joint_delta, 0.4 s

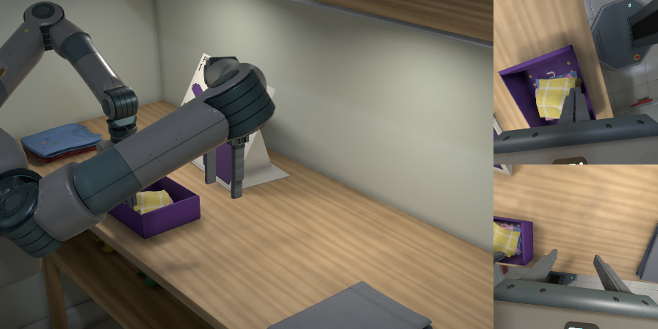R joints 125 33 -115 107 -60 80 64, 543 -162 977, -5 0 -100, 0 -100 0, 90. L joints 119 30 -119 129 -78 65 -10, 454 121 859, 1 0 -100, -98 17 -1, 2. Torso joints 568. Base. Camera -372 -1507 1754, 54 74 -41, 80 -60 -3

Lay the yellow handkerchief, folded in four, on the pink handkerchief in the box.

L483496491504475491510501 B500500500
